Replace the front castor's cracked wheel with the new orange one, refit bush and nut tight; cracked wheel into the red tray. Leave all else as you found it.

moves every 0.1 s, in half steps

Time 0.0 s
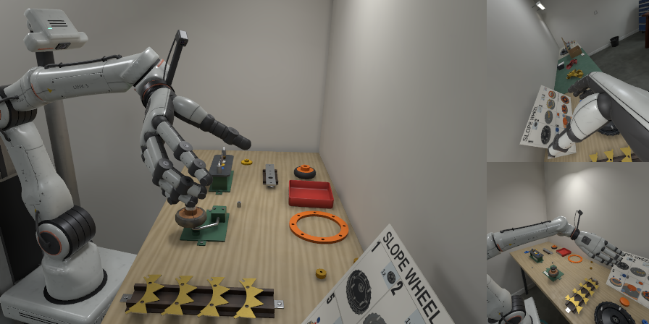C521 R494553391583548471464506407136t521485675i530648677m506649678r482650673l460647646e355550470

hold
hold
Ri501500500m501500500r500485502l500497502
Ri503500500m502500500r501441491l502469509
Ri503500500m503500500r502417458l509424494
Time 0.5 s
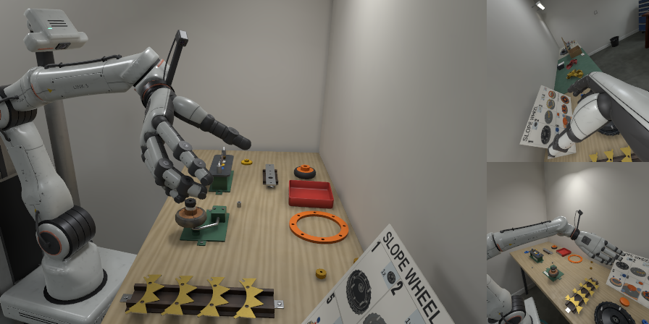C521 R494553391583548471464506407136t521485675i531648677m507649678r482623674l461636651e355550470

Rr503433425l510415454
Rr502471437l506449436
Rl501487453
Rl500502483
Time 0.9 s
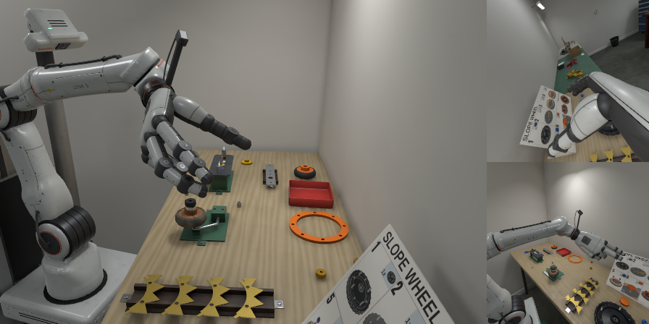C521 R494553391583548471464506407136t521484675i533648677m509649678r485557596l469554591e355550470

Rr501500497l501500495
R500498500l501500497
R500490500l501500497e500490500
R500480500e500480500
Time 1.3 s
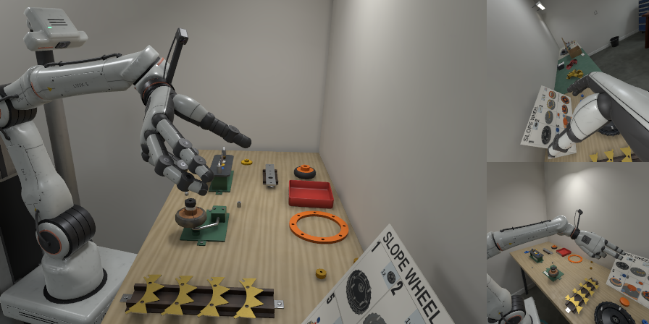C521 R494552391583548471464506407136t521484675i533648677m509649678r486557594l470554587e355549470

R499470498l500501498e500470500
R499464498e500464500
R498456501e500458500
R498448501e502456499
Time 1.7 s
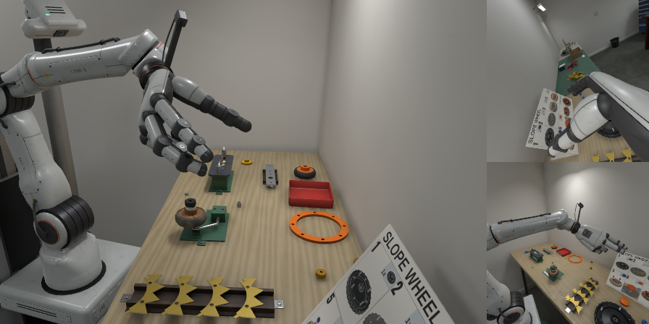C521 R494543391583548471464506407136t521484675i533648677m509649678r486557594l470555585e355542470

R500448500e502456499
R499454498e502458499
R499458498e500460500
R500458500e500460500
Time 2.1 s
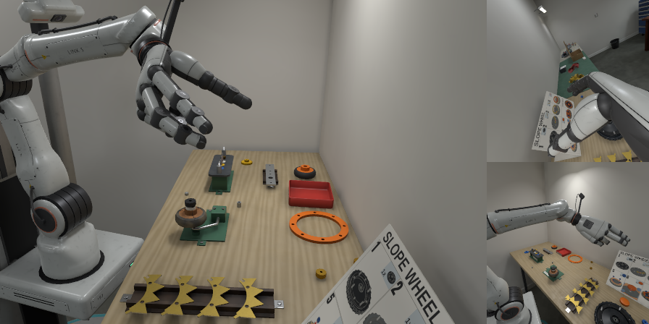C521 R494533391583548471464506407136t521484675i533648677m509649678r486557594l470555585e356532470

R500460500e500460500
R500460500e500460500
R499458498e500460500
R500460500e500460500
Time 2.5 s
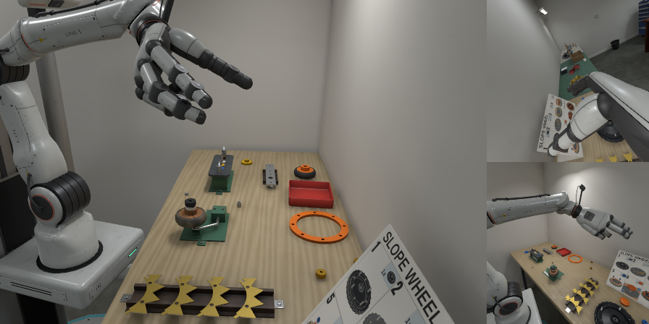C521 R494525391583548471464506407136t521484675i533648677m509649678r486557594l470555585e356524470

R500462500e498460501
R498460501e498460501
R497458499e498458501
R499456498e500456500
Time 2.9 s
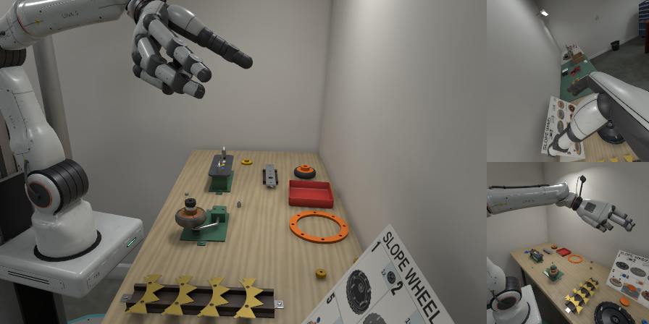C521 R494517391583548471464506407136t521484675i533648677m509649678r486557594l470555585e355515470

R500458500e500458500
R500456500e500458500
R500458500e500458500
R499458498e500458500
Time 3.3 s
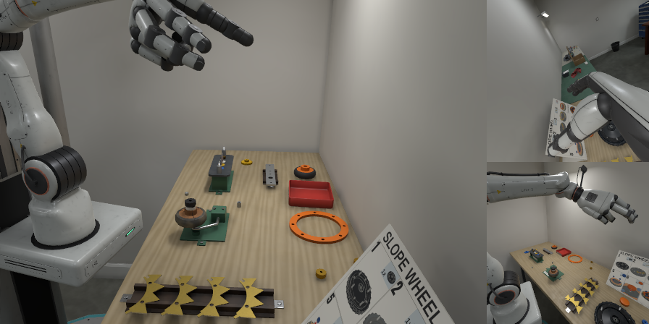C521 R494506391583548471464506407136t521484675i533648677m509649678r486557594l470555585e356506470

R499458498e500458500
R500458500e500458500
R500458500e500458500
R500458500e500458500
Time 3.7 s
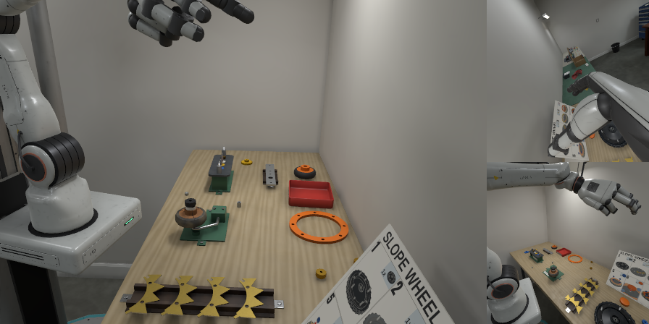C521 R494499391583548471464506407136t521484675i533648677m509649678r486557594l470555585e356496470

R497458499e498458501
R498464501e498458501
R500474500e496464501
R500484500e498476501
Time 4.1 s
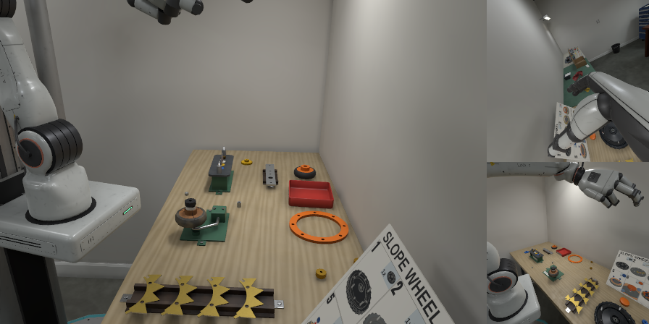C521 R494490391583548471464506407136t521484675i533648677m509649678r486557594l470555585e355488470

R499494498
hold
hold
hold
R497504497502504499500t500502501i501495501m500498500
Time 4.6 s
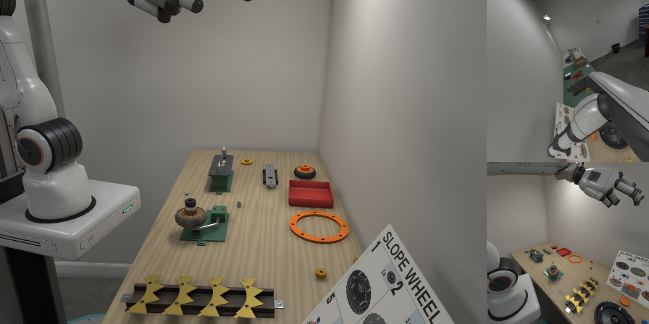C521 R494490391583548471464506407136t521484675i533648677m509649678r486557594l470555585e355487470

R495514491506508500500t500507501i501489501m500492500
R493530486511514500500t500511501i500486500m500488500
R491542482515518499500t500513501i500489500m500488500
R491558482519524499500t500512500i500489500m500488500
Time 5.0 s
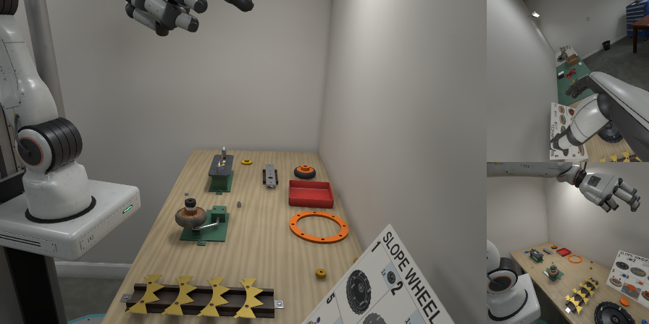C521 R493496388580550467455513412117t521496677i534633678m509637678r486557594l470555585e357486469

R491570482522528501500t500512500i500487500m500488500
R494578483523528500500t500511500i500488500m500488500
R495582487526528501500t500512500i500488500m500488500
R496582489526528501500t500511500i500488500m500488500
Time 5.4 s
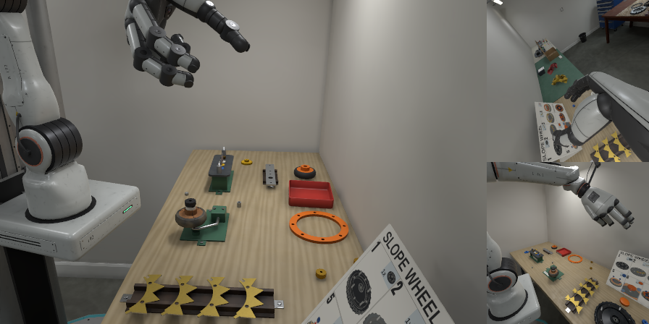C521 R491513384572556460438528427086t521511677i534617678m509621678r486557594l470555585e365484467

R497582491525526499500t500510500i500488500m500488500
R497584492525526499500t500510500i500488500m500488500
R498584494525526499500t500510500i500495500m500488500
R500586496525526499500t500510500i500495500m500495500
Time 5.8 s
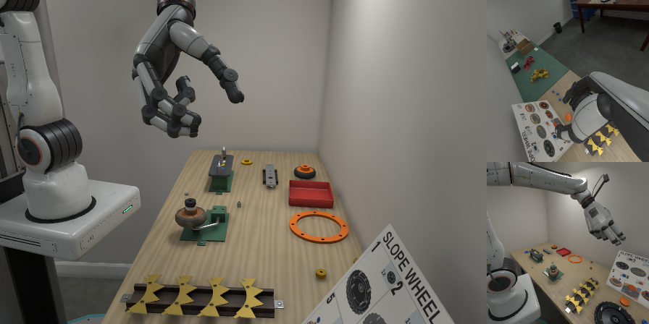C521 R490532383565563458426541447058t521524677i534603678m509605678r486557594l470555585e374483465

R499588496526526501500t500509500m500495500
R499586496528526500500t500502499i500496499m500497499r499500499l501500499
R499586496527526498500t501514497i499491498m500489497r499501497l501501497
R500588496527526498500t500501500i500499500m500499500r500501500l501500500
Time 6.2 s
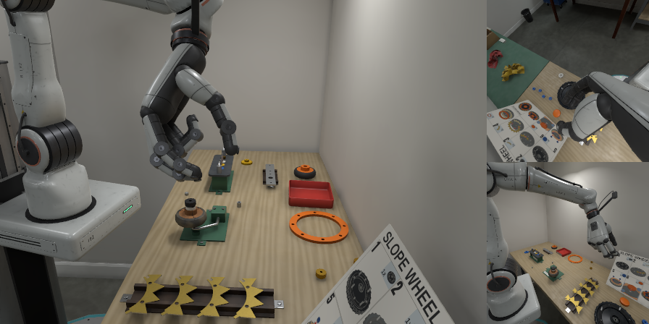C521 R489552382557571458418549472042t522534676i533597677m509598677r486557593l470556584e385483461

R501586497525524499500t501512498i500496499m500496499r500500498l500500498
R499578496523522500500t499495501i501505501m500504501r500500502l500500501
R499564498519518499500m500503501r500500501l500500501
R497546499515514499500i500504501
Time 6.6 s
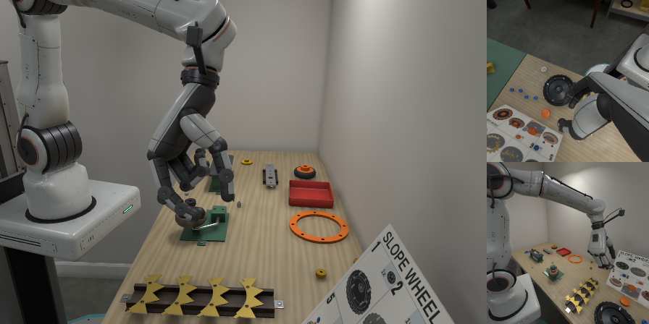C521 R489569381550577461415553495041t521536676i534599678m509599677r486557593l470556584e394484456

R498528501510508498500
R498510501
hold
R497498499500500500500
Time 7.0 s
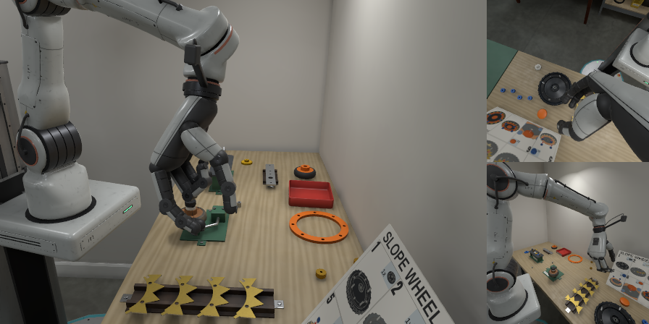C521 R489573382549579463415553501045t521533676i534600678m509600678r486557594l470555585e396484455

hold
hold
R498500501
B498502501
B493508505
